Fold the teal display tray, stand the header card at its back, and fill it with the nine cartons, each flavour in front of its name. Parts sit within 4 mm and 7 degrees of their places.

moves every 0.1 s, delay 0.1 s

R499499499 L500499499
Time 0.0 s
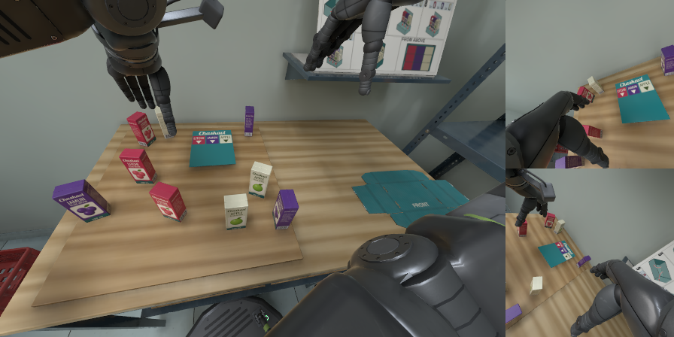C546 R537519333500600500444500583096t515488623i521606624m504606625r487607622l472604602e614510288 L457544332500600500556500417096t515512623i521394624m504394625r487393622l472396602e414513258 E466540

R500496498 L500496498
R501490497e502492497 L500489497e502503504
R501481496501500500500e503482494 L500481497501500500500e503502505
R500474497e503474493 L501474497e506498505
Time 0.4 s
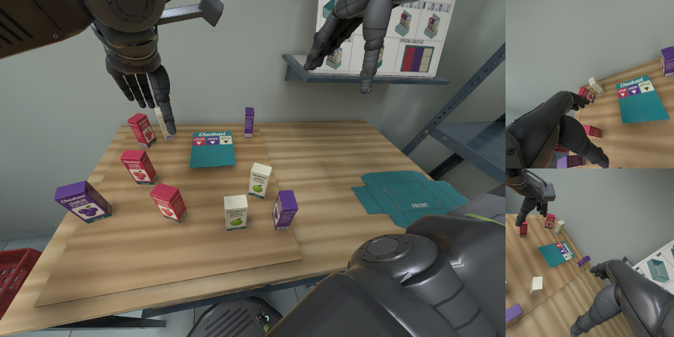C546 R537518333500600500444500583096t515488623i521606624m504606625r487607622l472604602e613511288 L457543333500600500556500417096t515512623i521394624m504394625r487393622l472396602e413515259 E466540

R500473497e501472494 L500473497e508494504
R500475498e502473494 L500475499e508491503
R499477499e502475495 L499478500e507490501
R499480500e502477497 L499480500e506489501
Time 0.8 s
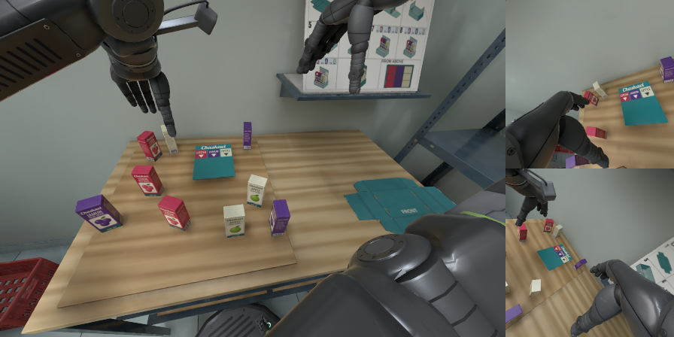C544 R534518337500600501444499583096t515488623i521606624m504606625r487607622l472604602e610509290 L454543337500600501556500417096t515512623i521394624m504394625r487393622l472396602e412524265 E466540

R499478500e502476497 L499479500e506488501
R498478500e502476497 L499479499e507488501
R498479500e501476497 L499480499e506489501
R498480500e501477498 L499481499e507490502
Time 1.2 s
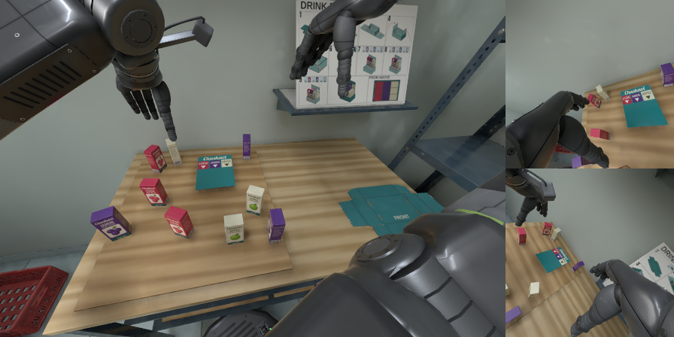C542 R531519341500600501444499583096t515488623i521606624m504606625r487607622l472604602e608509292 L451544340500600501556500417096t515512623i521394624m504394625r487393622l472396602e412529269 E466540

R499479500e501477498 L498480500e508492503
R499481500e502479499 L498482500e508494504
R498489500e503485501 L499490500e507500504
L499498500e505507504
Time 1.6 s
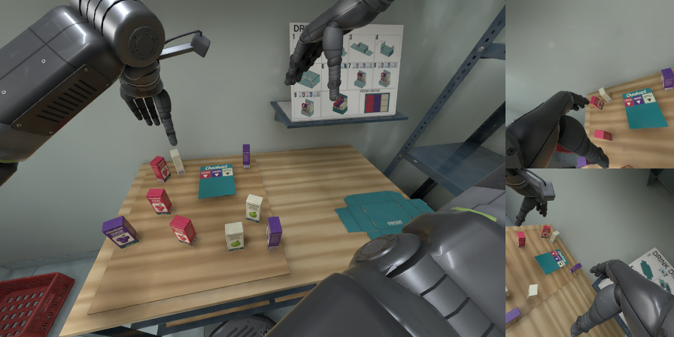C541 R529521345500600501444499583096t515488623i521606624m504606625r487607622l472604602e606508294 L449547344500600501556500417096t515512623i521394624m504394625r487393622l472396602e413535272 E466540

L499500500499500500500
R499499500499500500500
hold
hold
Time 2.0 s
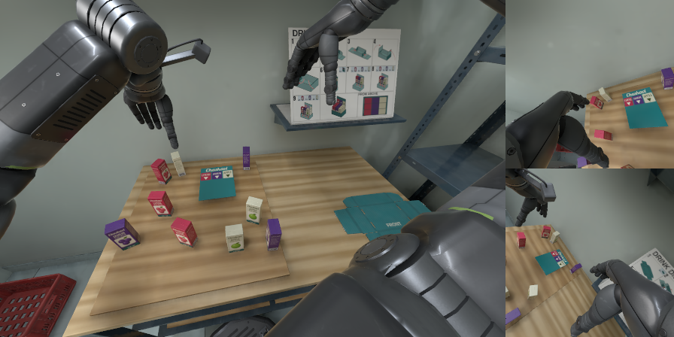C541 R529523345500600500444500583096t515488623i521606624m504606625r487607622l472604602e606508295 L449548344500600500556500417096t515512623i521394624m504394625r487393622l472396602e414538273 E466540

hold
B496496492
B488487476
B480478459
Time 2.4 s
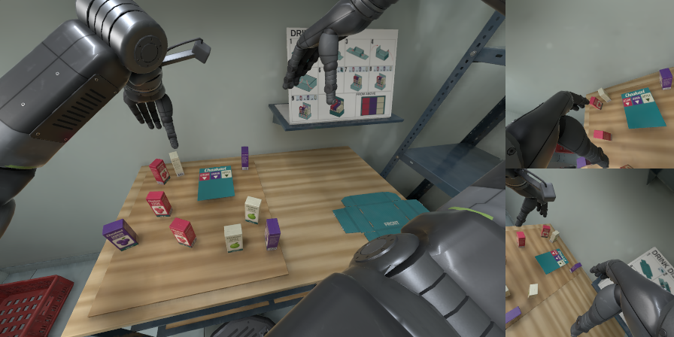C541 R529522345500600500444500583096t515488623i521606624m504606625r487607622l472604602e607508295 L449548344500600500556499417096t515512623i521394624m504394625r487393622l472396602e415538273 E466540

L508497497 B473471445
B469468440
B469468440
B475473450
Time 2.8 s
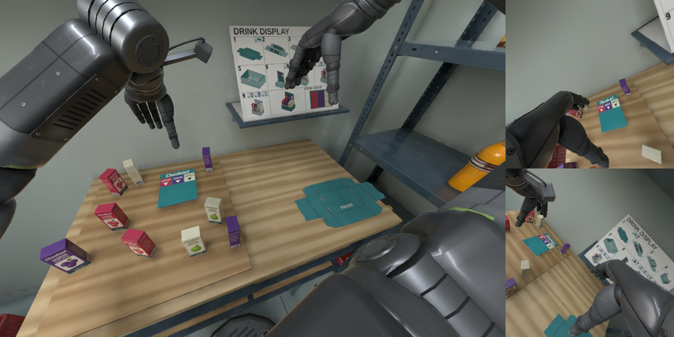C541 R529523345499600500444500583096t515488623i521606624m504606625r487607622l472604602e602508297 L449548344500600500556500417096t515512623i521394624m504394625r487393622l472396602e410537271 E466540

B482481464
B491491482
B496494489
B494486478
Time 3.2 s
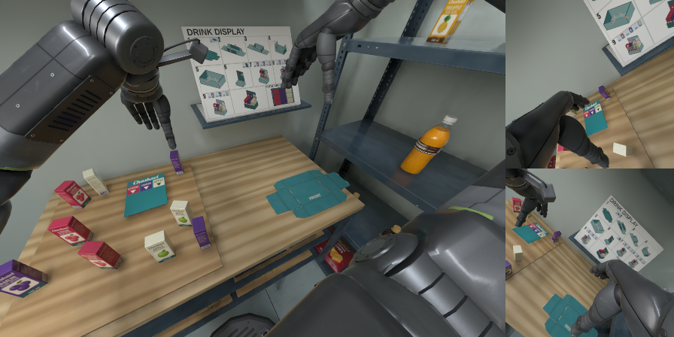C541 R527522345499600500444500583096t515488623i521606624m504606625r487607622l472604602e603507296 L447548344499600500556500417096t515512623i521394624m504394625r487393622l472396602e410538273 E466540

B488474460
B482466447
B479460440
B479461440
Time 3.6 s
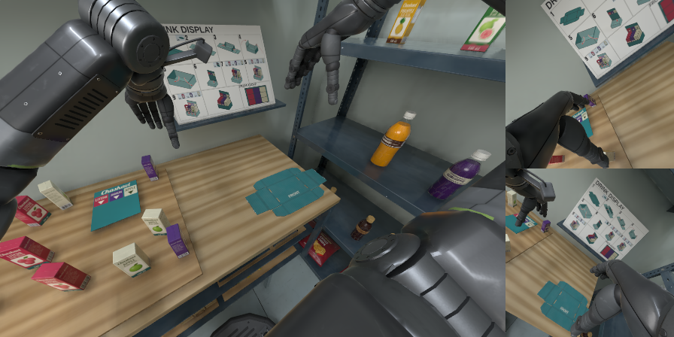C541 R530522345501600500444501583096t515488623i521606624m504606625r487607622l472604602e610508295 L450549344501600499556499417096t515512623i521394624m504394625r487393622l472396602e417537273 E466540

B482467448
B487476462
B494488482
hold
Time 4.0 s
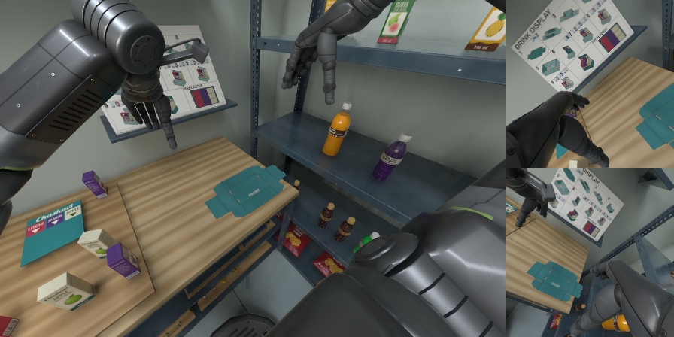C541 R527522345499600500444500583096t515488623i521606624m504606625r487607622l472604602e602507295 L447548343499600500556500417096t515512623i521394624m504394625r487393622l472396602e409538272 E466540

hold
hold
hold
hold
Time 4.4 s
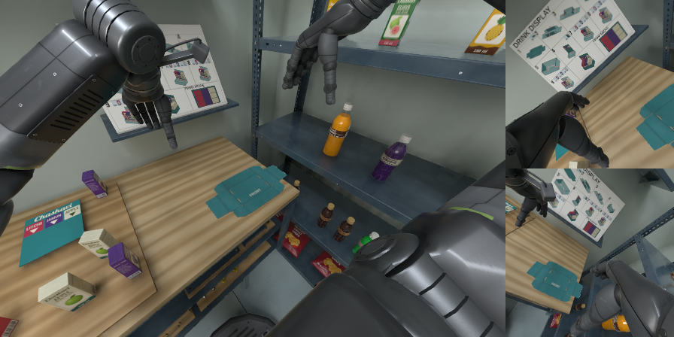C541 R529522345500600500444500583096t515488623i521606624m504606625r487607622l472604602e607507295 L448548344500600500556499417096t515512623i521394624m504394625r487393622l472396602e414538273 E466540

hold
hold
hold
hold
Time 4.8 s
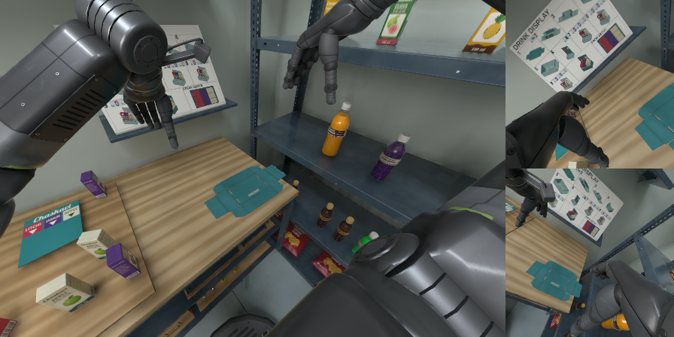C541 R528522345500600500444500583096t515488623i521606624m504606625r487607622l472604602e606508295 L448548344500600500556500417096t515512623i521394624m504394625r487393622l472396602e413538273 E466540

hold
hold
R502500501
R505501505500501501500
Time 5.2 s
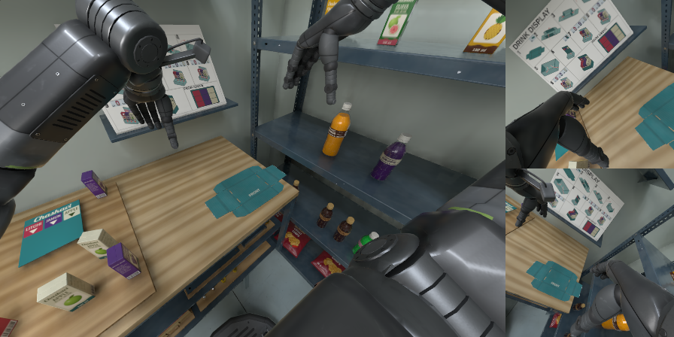C541 R529522345500600500444500583096t515488623i521606624m504606625r487607622l472604602e606508295 L449548344500600500556500417096t515512623i521394624m504394625r487393622l472396602e414538273 E466540

R509504511500502503500e506510501
R513507517500503504500e509515501
R517511523500504505500e510519503
R520515527500505505500e511523504
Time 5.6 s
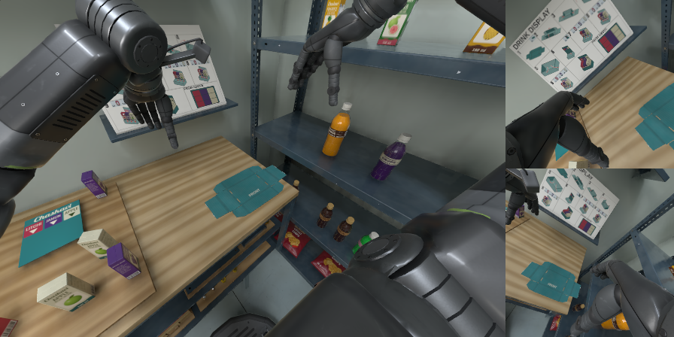C541 R533525351495600499447498584096t515488623i521606624m504606625r487607622l472604602e609511296 L449548344500600500556500417096t515512623i521394624m504394625r487393622l472396602e414538274 E466540

R522521530500505505500e511527506
R522527532500504505500e510531508
R521533534499504504500e508534511
R516538534499503503500e505533513
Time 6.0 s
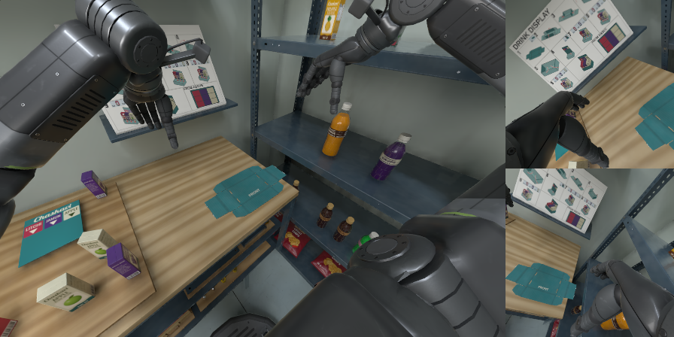C541 R542535364487599499452495588096t515488623i521606624m504606625r487607622l472604602e613522298 L448548344500600500556500417096t515512623i521394624m504394625r487393622l472396602e414538273 E466540

R511544534499502502500e503535515
R505547533499500501500e499535518
R498550530499499500500e495534520
R492551528500497499500e493532520
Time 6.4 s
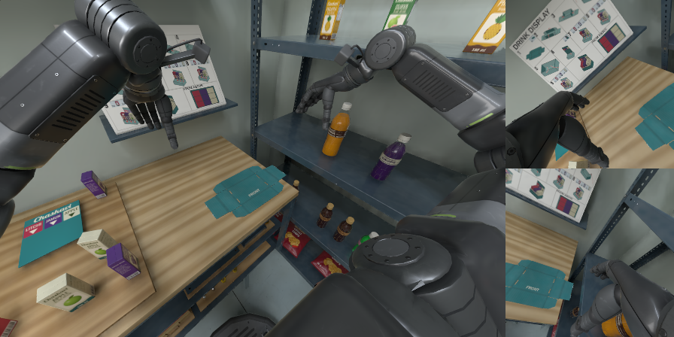C541 R546554379484599497454495589096t515488623i521606624m504606625r487607622l472604602e614536304 L448548344500600500556500417096t515512623i521394624m504394625r487393622l472396602e413538273 E466540

R486549524500496497500e490528520
R481546520501495496500e487523521
R478543517501494495500e486521520
R477538514502493495500e485518520
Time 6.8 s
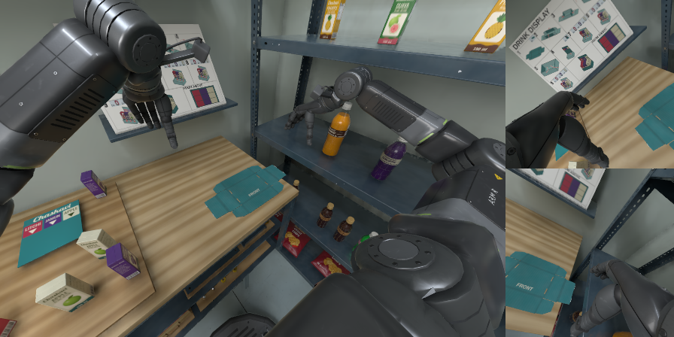C541 R540575388488599496448497586096t515488623i521606624m504606625r487607622l472604602e609549313 L448548344500600500556500417096t515512623i521394624m504394625r487393622l472396602e413538273 E466540

R476533511502493494500e485512518
R478527509503493494500e486508516
R480520507503494495500e488507512
R485516504502495496500e490505510
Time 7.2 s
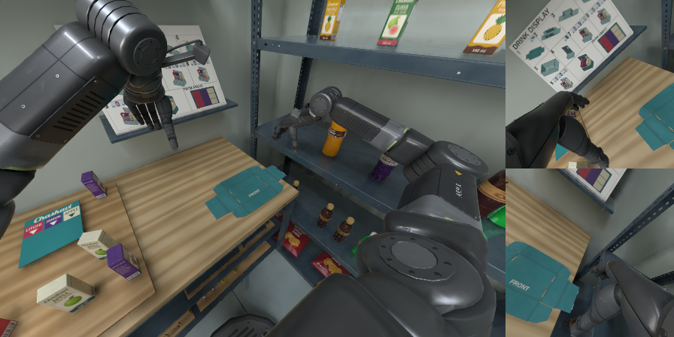C541 R532588394497600498440500580096t515488623i521606624m504606625r487607622l472604602e603555321 L448548344500600500556500417096t515512623i521394624m504394625r487393622l472396602e413538273 E466540

R489511502502497497500
R493505500
R497501498501499500500
hold
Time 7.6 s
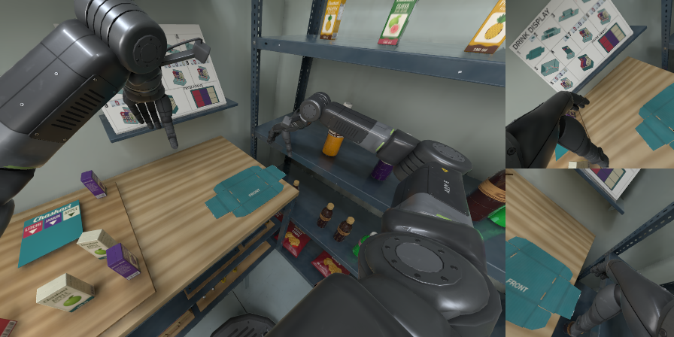C541 R528592395500600500437500578096t515488623i521606624m504606625r487607622l472604602e600556324 L448548344500600500556500417096t515512623i521394624m504394625r487393622l472396602e414538273 E466540

R500499499500500500500
hold
hold
hold
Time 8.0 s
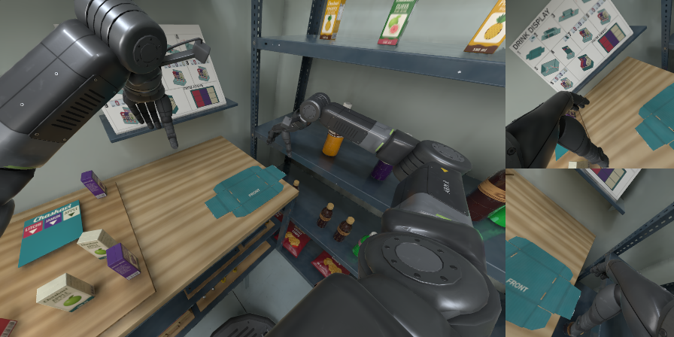C541 R527593395500600500437500577096t515488623i521606624m504606625r487607622l472604602e599556324 L448548344500600500556500417096t515512623i521394624m504394625r487393622l472396602e414538273 E466540

R500498498
R500497497
R499497497
R499497497
hold
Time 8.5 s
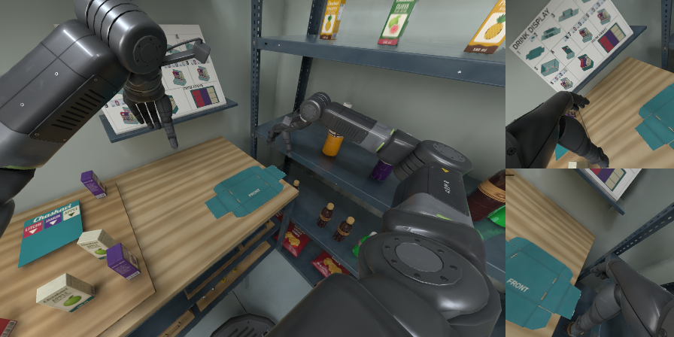C541 R527592395500600500437500577096t515488623i521606624m504606625r487607622l472604602e600556324 L448548344500600500556500417096t515512623i521394624m504394625r487393622l472396602e414538273 E466540

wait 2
Rm500497500
Ri498500500m500480498r500487501l500497502
Ri496500500m500453483r500460494l502476507
Ri495500500m502444459r502439468l506444494
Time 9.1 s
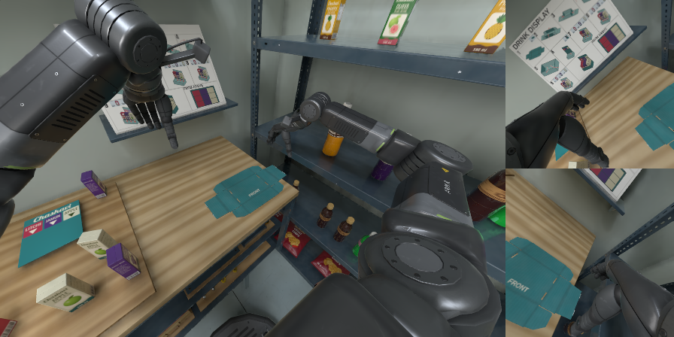C541 R527592395500600500437500577096t515488623i520606624m504594625r488599622l472603603e600556324 L448548344500600500556500417096t515512623i521394624m504394625r487393622l472396602e414538273 E466540

Rm502459454r503448451l507438465
Ri498500500m502483466r502474452l505460454
Rr501495473l502489463
Rr500500490l500501487
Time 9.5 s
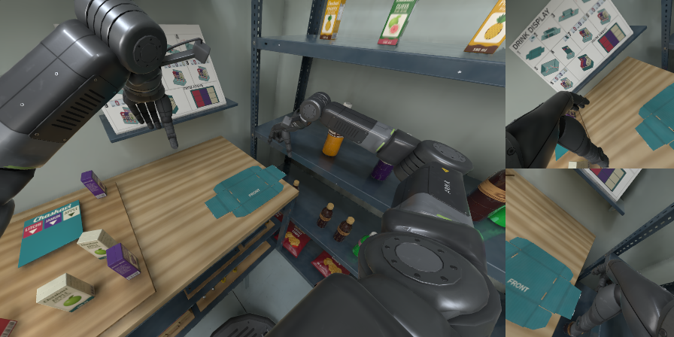C541 R527592395500600500437500577071t515488623i516604624m506544577r490540572l479537569e600556324 L448548344500600500556500417096t515512623i521394624m504394625r487393622l472396602e414538273 E466540

Rm500500499l501500497
Rr500500499l501500498 Lm500503500
Li498500500m500520498r500513502l500503502
Rl500501499 Li496500500m500547483r500540494l502524507
Rl500501499 Li495500500m502556459r502562468l506556494
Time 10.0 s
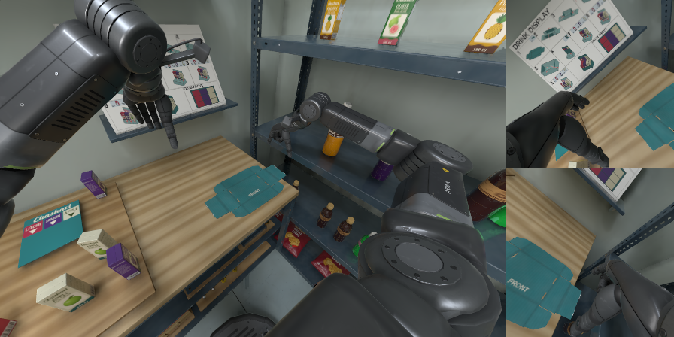C541 R527592395500600500437500577072t515488623i516605624m506543575r490540566l479538561e600556324 L448548344500600500556500417096t515512623i521394624m504399625r488396622l472396602e414538273 E466540

Lm502541454r503552450l507562465
Li498500500m502517466r502526453l504540454
Lr501505473l502511464
Ll501499487
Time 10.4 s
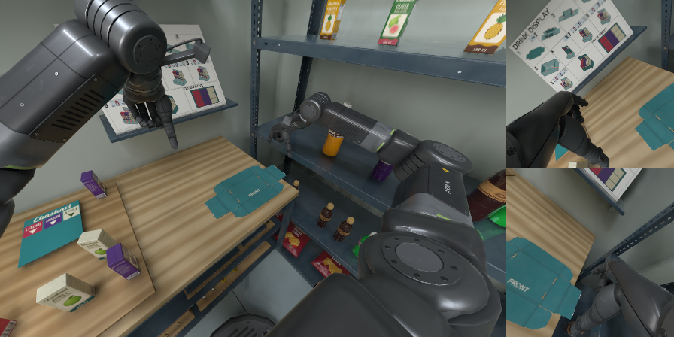C541 R527592395500600500437500577072t515488623i516605624m506543575r490540566l479539560e600556324 L448548344500600500556500417071t515512623i516396624m506456579r490460577l479463576e414538273 E466540

Lm500500499l500498495
R499502499 L502506499r500500499l500499497e500501500
R498506500501500499500 L504517500l500500498e497501499
R497512501502500497500e498502502 L508531501500499500500e497502497
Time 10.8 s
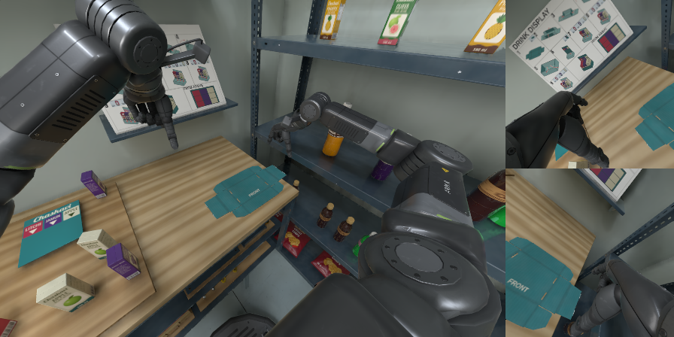C541 R527592395500600500437500577072t515488623i516605624m506543575r490540566l479539560e600556324 L448548344500600500556500417072t515512623i516395624m506457575r490460567l479461561e413538273 E466540

R495516502503500496500 L510542503500498500500e495501497
R495519503504500496500 L512548503501498500500e497498498
R496527502504500496500 L512553503500498500500e500507501
R497527503504500496500 L512550503500498500500e505508504
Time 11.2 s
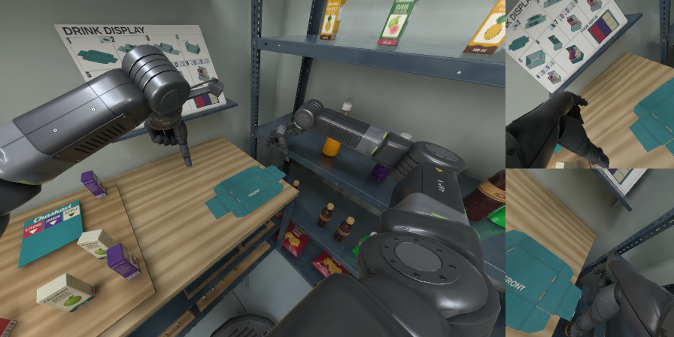C541 R526598396504600503437500577072t515488623i516606624m506543575r490540566l479539560e598558325 L452563345500600500557500418072t515512623i516394624m506457575r490460566l479461560e411538272 E466540

R498527503504500495500 L513550503500498499500e506507504
R501524505504500496500 L513549503501498499500e509511506
R503525504503500496500 L512552502500498500500e511523508
R504521505503500497500 L512550503e514527509
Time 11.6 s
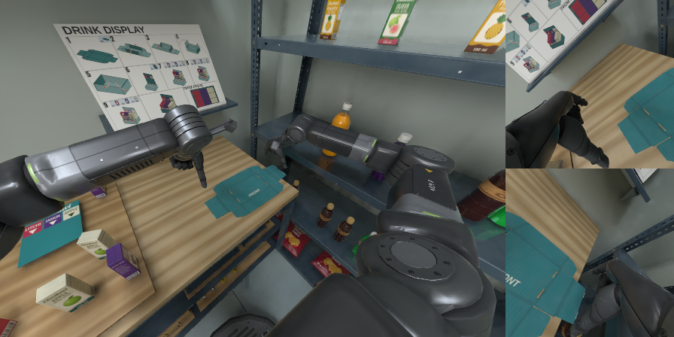C541 R526611398511599508436500577072t515488623i516606624m506543575r490540566l479539560e597561326 L458587347500600500560500420072t515512623i516394624m506457575r490460566l479461560e413542274 E466540

R504519504503500497500 L511550503500498500500e513532507
R504515504503500497500 L510548503e513538505
R504513503 L510546502501498500500e514541503
R503509503501500499500 L507537502e513536501
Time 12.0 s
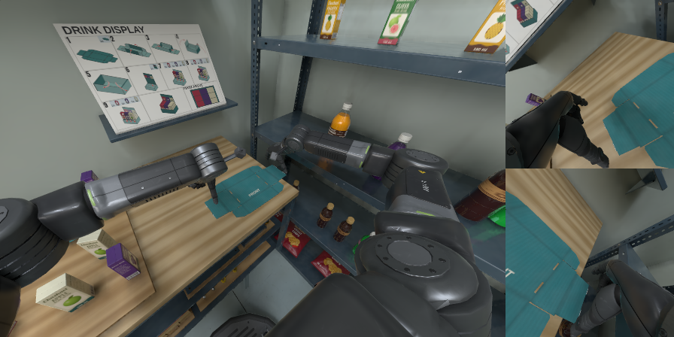C541 R527619401515598512437500577072t515488623i516606624m506543575r490540566l479539560e596563326 L462606349500600499562499421072t515512623i516394624m506457575r490460566l479461560e418555276 E466540

R503508501501500499500 L505532500501499500500e511529500
R502506500501500499500 L502523499
R501504500501500499500 L501515499
R500502499501500499500 L500507499
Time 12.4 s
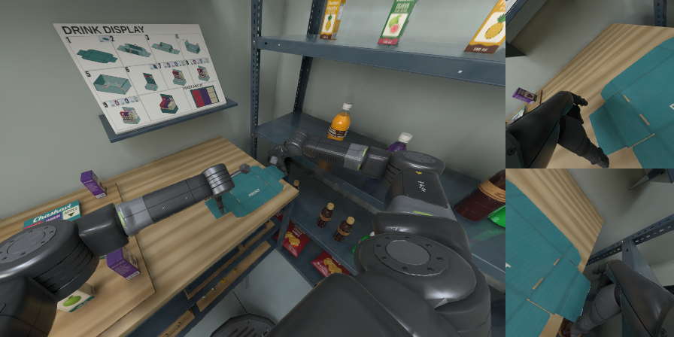C541 R529624402517598513436500577072t515488623i516606624m506543575r490540566l479539560e595564326 L465623350500600500563500423072t515512623i516394624m506457575r490460566l479461560e422567276 E466540

hold
hold
R500498499
hold
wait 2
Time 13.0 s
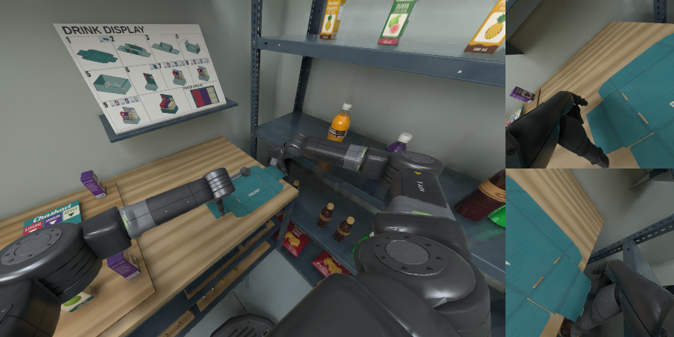C541 R529625402518597514436500577072t515488623i516606624m506543575r490540566l479539560e595564326 L465625350500600500563500423072t515512623i516394624m506457575r490460566l479461560e422569276 E466540

L500498498
L500497498
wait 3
R499503499 L500504499500499500500
R499507500 L500509500e506511499
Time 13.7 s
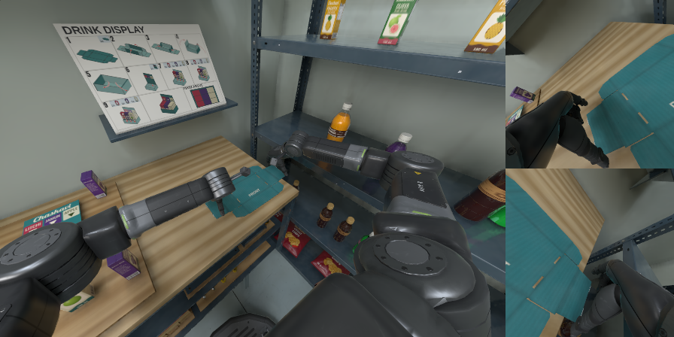C541 R529625402518597514436500577072t515488623i516606624m506543575r490540566l479539560e595564326 L465624350500600500563500423072t515512623i516394624m506457575r490460566l479461560e422568276 E466540

L500511500e506515498
L499510499e504514498
L499509498
L499509498
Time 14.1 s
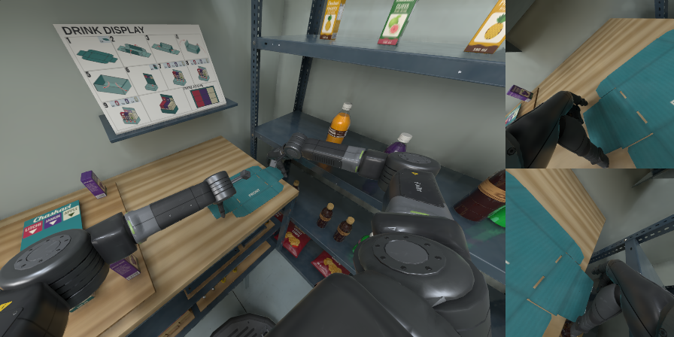C541 R529627403518597514436500577072t515488623i516606624m506543575r490540566l479539560e594565327 L465629350500600500564500423072t515512623i516394624m506457575r490460566l479461560e424573275 E466540

L500505499
R500499499
hold
hold
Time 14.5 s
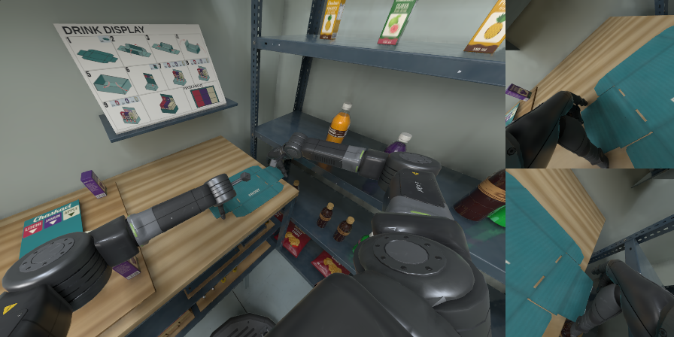C541 R529627403518597514436500577072t515488623i516606624m506543575r490540566l479539560e594565327 L465630351500600500564500423073t515513623i515394624m506457575r490460566l479461560e424575275 E466540

hold
hold
R499505498 L500500499t501498501
R497510497 L502498500
R492509493 L507499505
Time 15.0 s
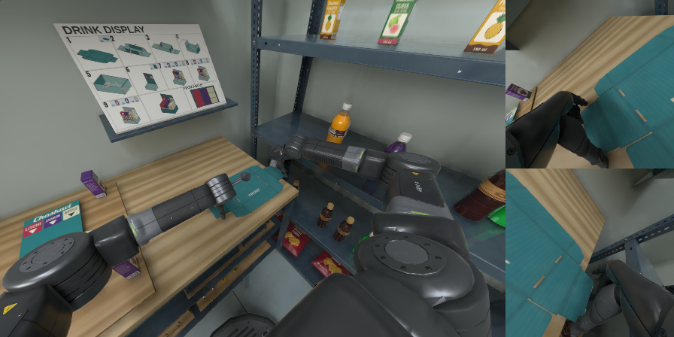C541 R529627403517597514436500577072t515488623i516606624m506543575r490540566l479539560e594565327 L465630351500600500564500423073t514513623i515394624m506457575r490460566l479461560e424574275 E466540

R488503490 L512499509
R487499488 L514499509t502499500
R487499488 L510499506
R483499485 L499499497
